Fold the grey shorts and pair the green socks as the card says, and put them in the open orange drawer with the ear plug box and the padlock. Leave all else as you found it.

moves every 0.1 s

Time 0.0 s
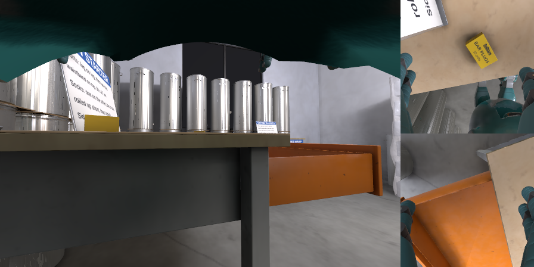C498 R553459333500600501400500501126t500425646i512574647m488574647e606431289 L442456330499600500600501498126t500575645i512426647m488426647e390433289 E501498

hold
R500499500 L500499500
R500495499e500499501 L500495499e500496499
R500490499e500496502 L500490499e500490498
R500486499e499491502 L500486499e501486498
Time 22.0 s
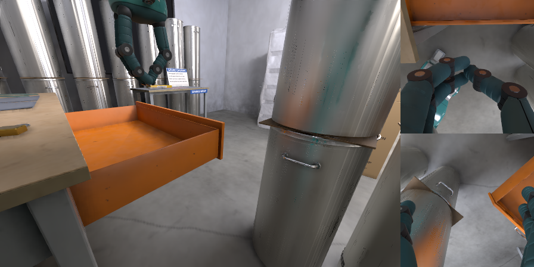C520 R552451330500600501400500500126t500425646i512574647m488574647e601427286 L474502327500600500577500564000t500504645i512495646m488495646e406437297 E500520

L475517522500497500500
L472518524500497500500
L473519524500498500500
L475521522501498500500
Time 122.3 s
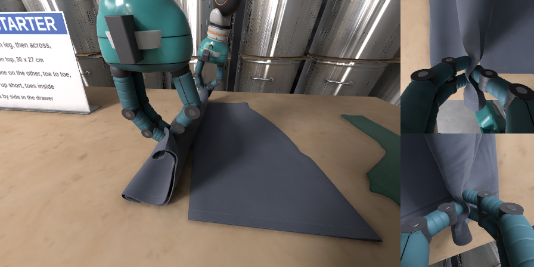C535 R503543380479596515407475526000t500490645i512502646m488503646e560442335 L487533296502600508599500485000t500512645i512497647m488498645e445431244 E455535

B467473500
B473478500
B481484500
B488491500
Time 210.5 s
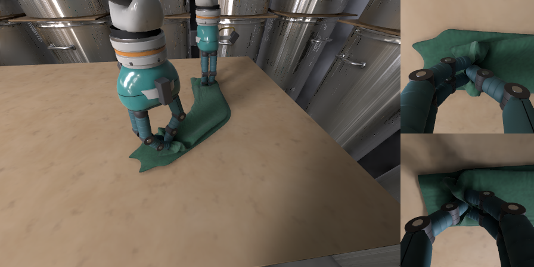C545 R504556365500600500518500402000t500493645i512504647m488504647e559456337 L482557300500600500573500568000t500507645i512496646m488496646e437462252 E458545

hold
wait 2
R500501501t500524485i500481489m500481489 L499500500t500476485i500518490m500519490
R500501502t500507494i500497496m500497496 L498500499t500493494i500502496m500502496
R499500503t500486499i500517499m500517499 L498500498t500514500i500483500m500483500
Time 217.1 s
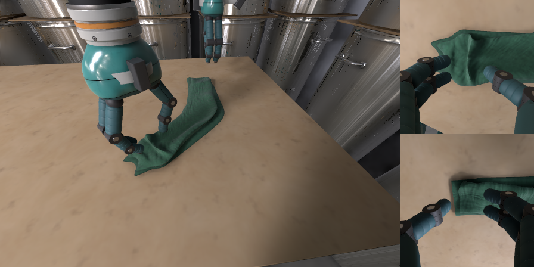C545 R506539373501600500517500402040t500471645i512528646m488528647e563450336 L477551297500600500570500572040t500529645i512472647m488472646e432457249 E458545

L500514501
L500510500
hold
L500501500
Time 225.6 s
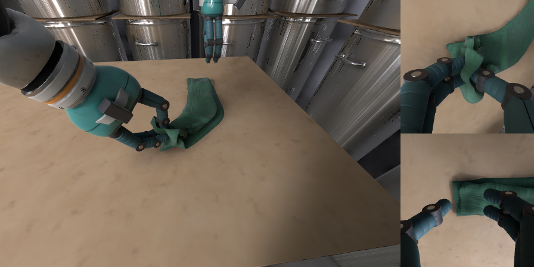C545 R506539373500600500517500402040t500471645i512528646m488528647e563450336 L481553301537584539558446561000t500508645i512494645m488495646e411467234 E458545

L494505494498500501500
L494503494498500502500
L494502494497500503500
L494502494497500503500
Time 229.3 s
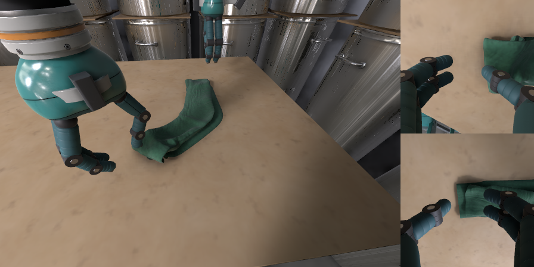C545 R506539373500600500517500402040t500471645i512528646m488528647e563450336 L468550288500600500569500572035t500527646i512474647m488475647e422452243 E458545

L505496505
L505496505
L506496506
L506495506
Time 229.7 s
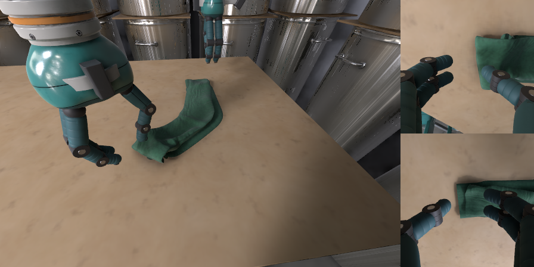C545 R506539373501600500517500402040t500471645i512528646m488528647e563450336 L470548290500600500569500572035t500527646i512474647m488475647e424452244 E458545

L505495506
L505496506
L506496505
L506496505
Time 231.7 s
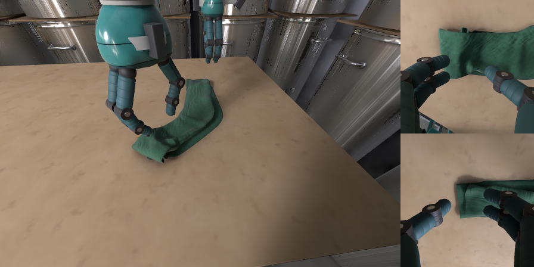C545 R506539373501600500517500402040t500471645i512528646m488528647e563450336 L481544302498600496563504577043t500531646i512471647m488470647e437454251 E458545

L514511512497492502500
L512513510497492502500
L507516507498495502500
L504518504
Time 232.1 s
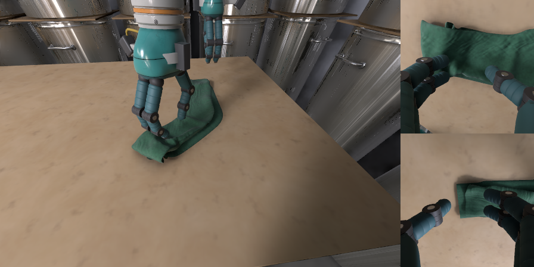C545 R506539373501600500517500402040t500471645i512528646m488528647e563450336 L486550305495600492556509582044t500531646i512470647m488470647e447461255 E458545

L501515502
L500511500
L500506500
hold
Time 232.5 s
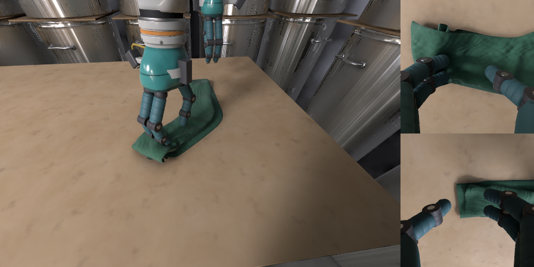C545 R506539373500600500517500402040t500471645i512528646m488528647e563450336 L486554306495600493556509582044t500531646i512470647m488470647e448464256 E458545

hold
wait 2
L500501500
L500502500
L500503499
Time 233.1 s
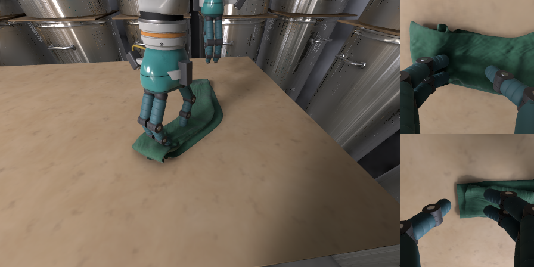C545 R506539373500600500517500402040t500471645i512528646m488528647e563450336 L486555306495600493556509582044t500531646i512470647m488470647e448464256 E458545

L500503499
L499503500
L500503500
L500503500
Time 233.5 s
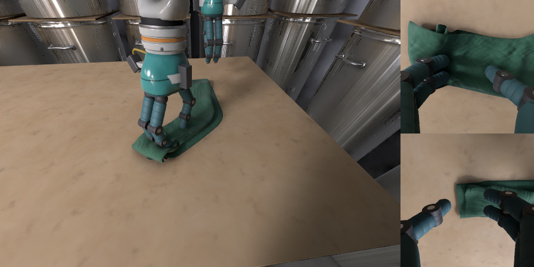C545 R506539373501600500517500402040t500471645i512528646m488528647e563450336 L486556305495600492556509582044t500531646i512470647m488470647e448465256 E458545

L500503500
L500503500
L500503500
hold
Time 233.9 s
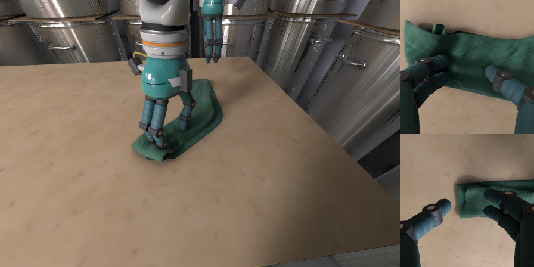C545 R506539373500600500517500402040t500471645i512528646m488528647e563450336 L486557305495600493556509582043t500531645i512470647m488470647e449466256 E458545

L500502500
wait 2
Lt500501500
hold
Lt500496500i500505500m500505500
Li500506500
L500502501m500505500
L501502502t500496501i500506500m500505500
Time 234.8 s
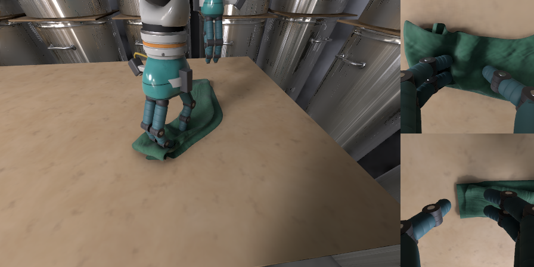C545 R506539373501600500517500402040t500471645i512528646m488528647e563450336 L486557306496600493556508582036t500527645i512475647m488474647e449466256 E458545

Lt500496501i500506500m500505500
L500503501t500496500i500506500m500505500
L500503501t500495500i500506500m500505500
L501502501t500495500i500506500m500505500
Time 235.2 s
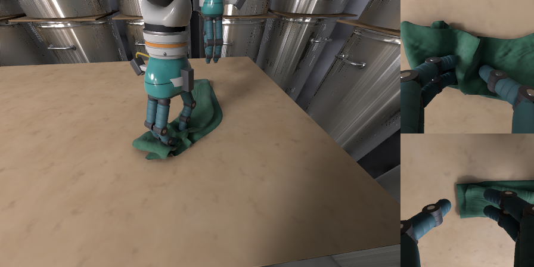C545 R506539373500600500517500402040t500471645i512528646m488528647e563450336 L487557307496600493556508582025t500523645i512481647m488480647e450467256 E458545

L501502501t500495500i500506500m500505500
L501503501t500495500i500506500m500505500
L501502501t500495500i500506499m500506500
L501502501t500496500i500507499m500506499
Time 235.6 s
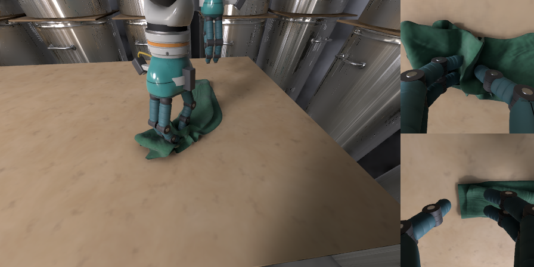C545 R506539373501600500517500402040t500471645i512528646m488528647e563450336 L487557307495600493556508582013t500517645i512487647m488485647e451467256 E458545

L501503501t500496500m500506499
L501502501t500496500i500505500m500505500
L501502501t500496500i500505500m500504500
L501503501t500496500i500505500m500505500
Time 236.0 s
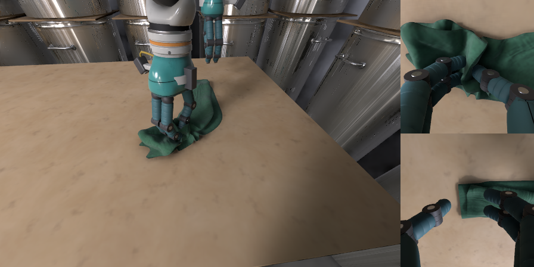C545 R506539373501600500517500402040t500471645i512528646m488528647e563450336 L488557308495600493556508582005t500513645i512492647m488491647e452468256 E458545

L501503501t500495500i500506499m500505500
L501503501t500499500i500502499m500506500
L501503501m500507500
L501502501t500498500i500503499m500503499
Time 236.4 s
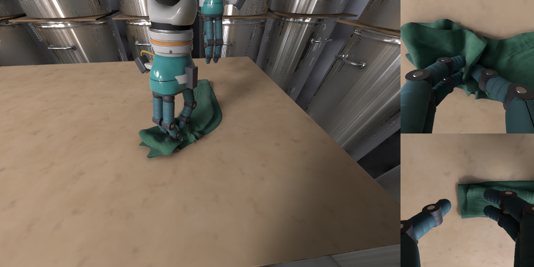C545 R506539373501600500517500402040t500471645i512528646m488528647e563450336 L488557309495600493556509582003t500513646i512491648m488493648e453468257 E458545

Lt500487495i500512496m500510495
L501503501t500477488i500520491m500518490
Lt500470482i500526486m500524486
L500502500
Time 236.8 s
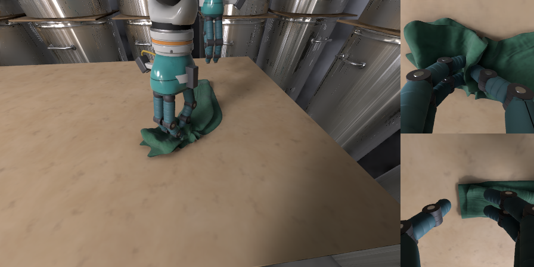C545 R506539373500600500517500402040t500471645i512528646m488528647e563450336 L488557309495600493556509582001t500511646i512492648m488494647e453468257 E458545

hold
hold
L501499501502500498500
L502496502504499497500
L502492503506499496500
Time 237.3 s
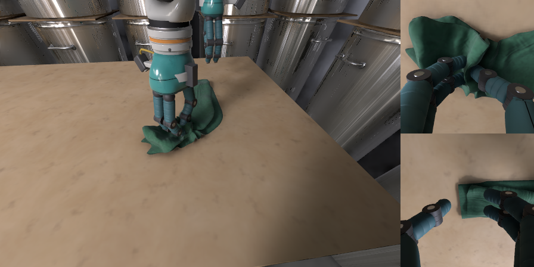C545 R506539373500600500517500402040t500471645i512528646m488528647e563450336 L489556309498600497556504583001t500511646i512493647m488494647e451467256 E458545

L502488504508500495500
L502488504508500494500
L502489503508500494500
L502490504509500494500
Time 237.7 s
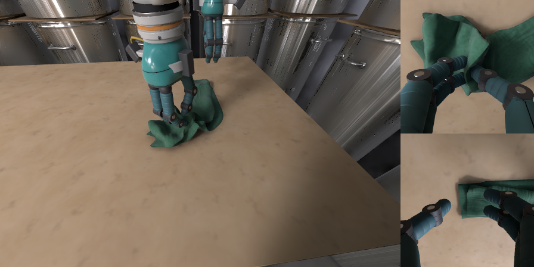C545 R506539373500600500517500402040t500471645i512528646m488528647e564450336 L490551311507599509556489582000t500511646i512493647m488495647e443462254 E458545

L502490504509500494500
L502491504510500493500
L502493504511500493500
L502494504511500493500
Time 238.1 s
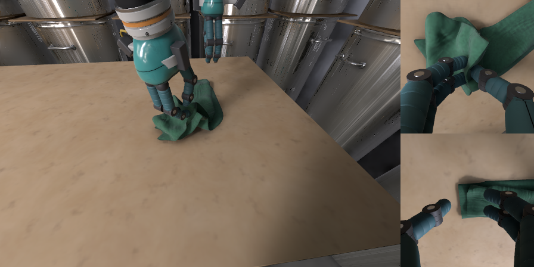C545 R506539373500600500517500402040t500471645i512528646m488528647e563450336 L491547313517596525553470579000t500511646i512493647m488495647e436458251 E458545

L502494504511500493500
L502494504510500493500
L502494504510500492500
L502494504511500492500
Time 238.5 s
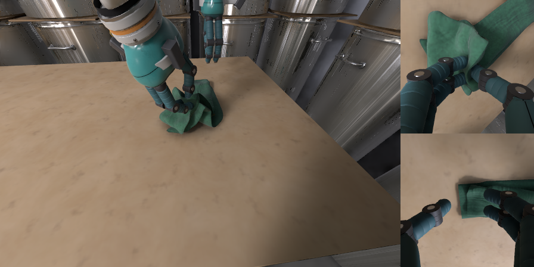C545 R506539373500600500517500402040t500471645i512528646m488528647e563450336 L492544316527588539549452573000t500512646i512494647m488495646e429457248 E458545

L502494504511500493500
L503494503511500493500
L503494504511500493500
L501495503508500494500
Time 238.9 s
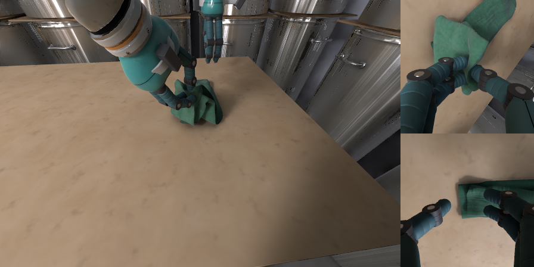C545 R506539373500600500517500402040t500471645i512528646m488528647e563450336 L494541317536577552543437564000t500512646i512494647m488495646e423461244 E458545

L500496502506499496500
hold
L500500501
hold
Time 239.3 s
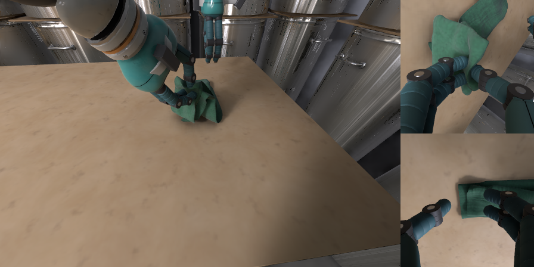C545 R506539373500600500517500402040t500471645i512528646m488528647e563450336 L494540318537574556541433562000t500512646i512494647m488495646e420465242 E458545

hold
L500501500
hold
L500501500
L500501500
hold
L500501500
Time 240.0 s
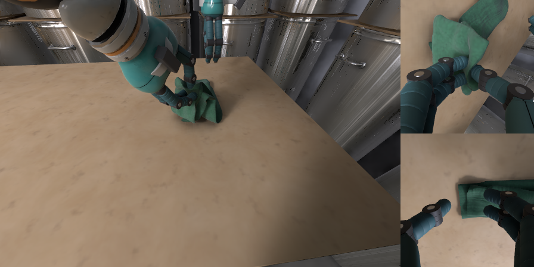C545 R506539373500600500517500402040t500471645i512528646m488528647e563450336 L494541318537574555541433562000t500512646i512494647m488495646e420465242 E458545

Le501497501
hold
hold
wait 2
L499501498
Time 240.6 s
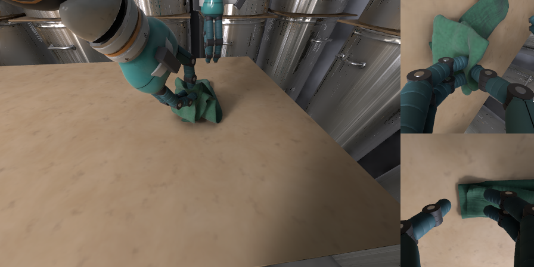C545 R506539373500600500517500402040t500471645i512528646m488528647e563450336 L494541318537574555541433562000t500512646i512494647m488495646e421465243 E458545

L498503497501501499500
L496504495
L496505493502500499500
L496506493
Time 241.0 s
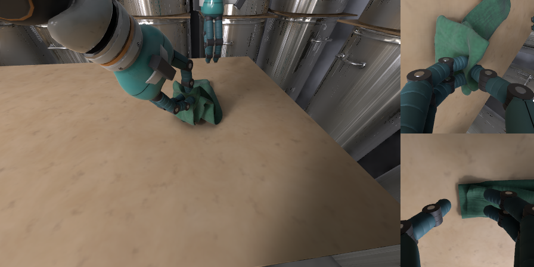C545 R506539373500600500517500402040t500471645i512528646m488528647e563450336 L493543316539573556541432561000t500512646i512494647m488495646e418468240 E458545

L495506494501500499500
L495505494
L495506493
L495505493500500501500
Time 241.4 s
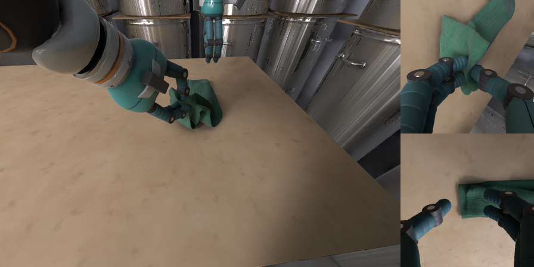C545 R506539373500600500517500402040t500471645i512528646m488528647e563450336 L491545313539572557540431560000t500512646i512494647m488495646e415471237 E458545

L496505493499500501500
L496505493
L495505494499500501500
L495505494498500501500
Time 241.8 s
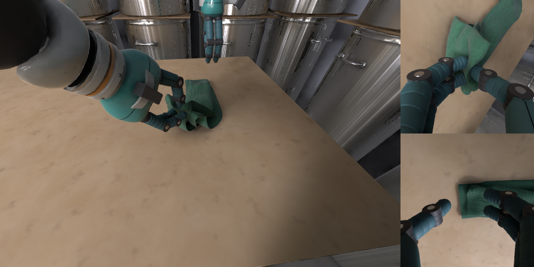C545 R506539373500600500517500402040t500471645i512528646m488528647e563450336 L489547310538573556541432561000t500512646i512494647m488495646e413472236 E458545

L496505493498500501500
L496505493498500502500e500493501
L495505494496500502500e502489503
L496504494496500503500e503489503
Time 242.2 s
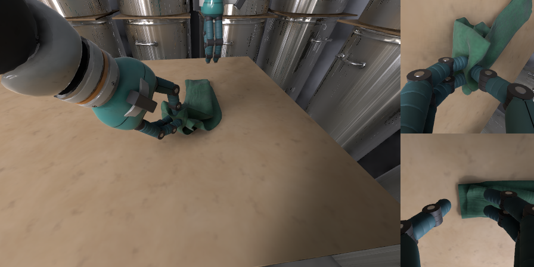C545 R506539373500600500517500402040t500471645i512528646m488528647e563450336 L487549307536577553543436564000t500512646i512494647m488495646e413470236 E458545

L496504493496500503500e503491503
L496505493496500503500
L496505494496500503500
L496504494495500503500
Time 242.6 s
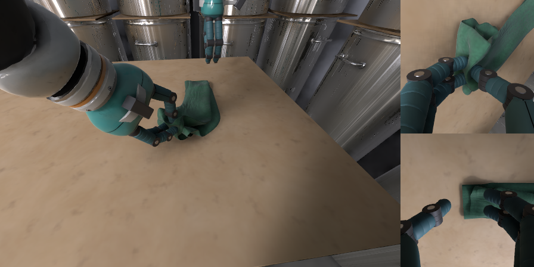C545 R506539373501600500517500402040t500471645i512528646m488528647e563450336 L485552304533581548546442567000t500511646i512494647m488495646e414467237 E458545

L496504494494500503500
L496504494494500503500
L496504493495500504500
L497502495496500503500
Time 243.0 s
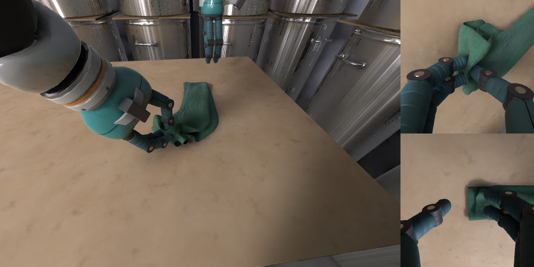C545 R506539373501600500517500402040t500471645i512528646m488528647e563450336 L483554301528586542548450572000t500511646i512494647m488495646e416462239 E458545

L498502496497501502500
L499501498498500501500
hold
L500500500
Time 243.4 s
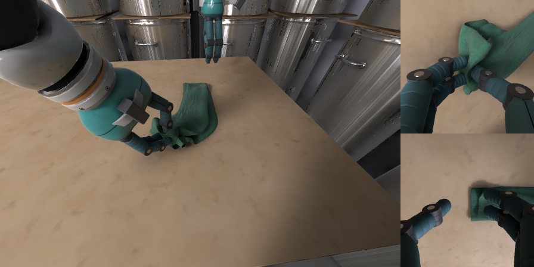C545 R506539373500600500517500402040t500471645i512528646m488528647e563450336 L482554300527588539549453573000t500511646i512494647m488495646e417461240 E458545

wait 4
L499499500
hold
hold
hold
L501499500499500501500t500474485i500520489m500518490e505493504
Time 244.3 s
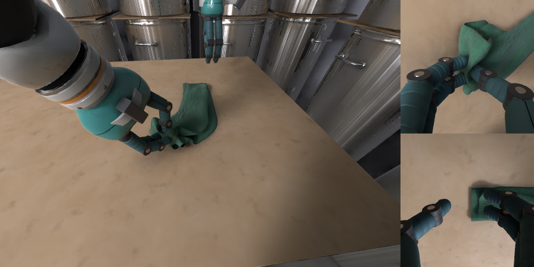C545 R506539373500600500517500402040t500471645i512528646m488528647e563450336 L482554300527588539549453573000t500511646i512494647m488495646e417460240 E458545

L501499500497500502500t500490493i500504495m500503496e509489507
L500499500495500504500t500509499i500486499m500485500e511489508
L500499499494500504500t500517500i500480500m500479500
L500498499493500504500t500519501i500479501m500478501
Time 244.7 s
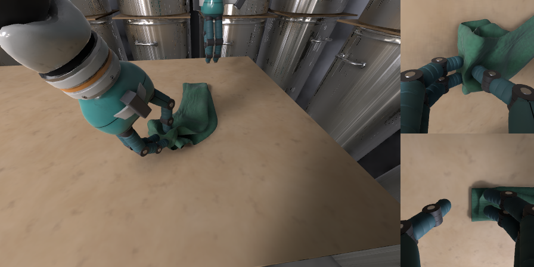C545 R506539373500600500517500402040t500471645i512528646m488528647e563450336 L482553300522592533551460576017t500518644i512484646m488484646e421456243 E458545

L499499498493500505500t500511501i500488501m500488501
L498500496494500505500t500503500i500496500m500496500
L497500495494500504500e509493505
L496500494493500504500
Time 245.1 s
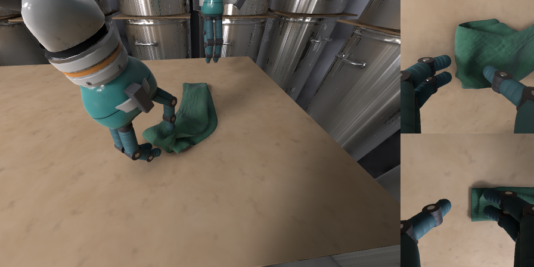C545 R506539373501600500517500402040t500471645i512528646m488528647e563450336 L481553298516596524554471579039t500529645i512472646m488473646e425453245 E458545

L496500494493500505500
L496501493493500504500
L496500493494500504500
L496500493495500504500
